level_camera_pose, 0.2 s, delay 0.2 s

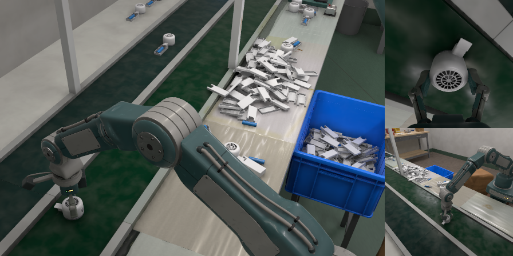R -274 840 745, 0 100 0, -29 0 96, 51. Base. Camera 868, 2 61 79, 100 -4 0
R431710436500600500471500596051 B500500500

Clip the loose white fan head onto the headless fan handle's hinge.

R432705437500600500471500596042
